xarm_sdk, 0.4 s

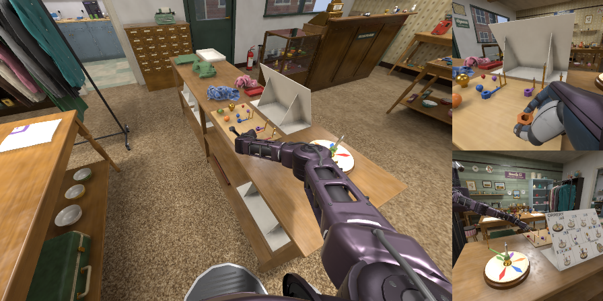R 704 -213 61, 69 15 -71, 36 -92 15, 10, tips 15 24 104, 12 56 105, 5 37 53, -9 35 48, -18 35 43. Base. Head -10 47. Camera 131 -15 591, 67 -12 -73, -17 -98 0
arm.set_servo_cartesian([704.4, -212.6, 61.3, 168.0, -43.5, 29.8])
arm.set_gripper_position(103)
arm.move_thumb(14.5, 24.4, 104.1)
arm.move_index(12.4, 56.0, 105.2)
arm.move_middle(5.3, 37.5, 53.1)
arm.move_ring(-8.6, 34.7, 47.7)
arm.move_little(-18.3, 35.2, 42.9)
base.move(0.0, 0.0, 0.0)
head.move(-10.0, 47.0)

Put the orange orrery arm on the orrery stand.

arm.set_servo_cartesian([682.4, -199.3, 94.1, 167.3, -43.3, 50.9])
arm.set_gripper_position(0)
arm.move_thumb(16.6, 53.4, 91.0)
arm.move_index(18.3, 26.8, 91.2)
arm.move_middle(5.2, 37.5, 53.3)
arm.move_ring(-8.5, 36.3, 47.2)
arm.move_little(-17.8, 34.5, 43.3)
base.move(0.1, 0.0, 0.0)
